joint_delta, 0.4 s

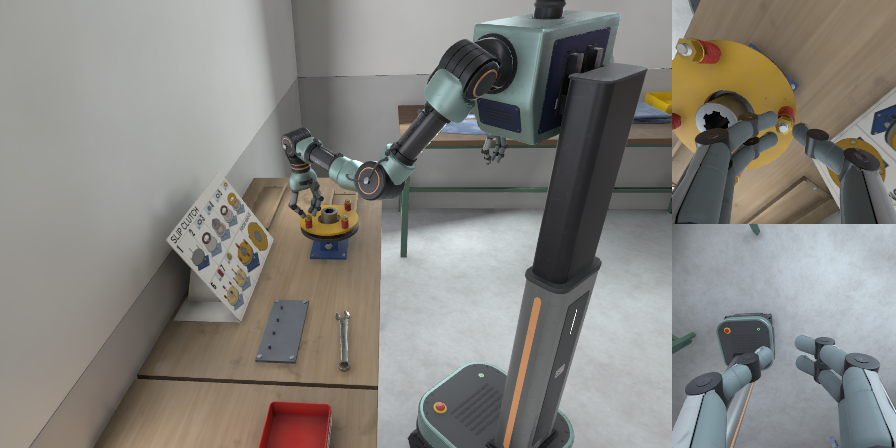R joints -8 28 121 29 -109 105, 362 -322 1040, 0 0 -100, 0 -100 0, 22, tips 0 -20 145, 12 19 146, -12 19 147. L joints 22 22 77 24 -101 -99, 526 378 1009, -1 -6 -100, 9 99 -6, 14, tips 0 17 144, 12 -14 147, -12 -14 146. Torso joints 931. Base. Camera -561 1053 1699, 70 -51 -50, -60 -80 -4

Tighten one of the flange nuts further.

R500500500500500500499t500500500i500499499m500500500 L370534725544430591533t500515501i500483500m500482500
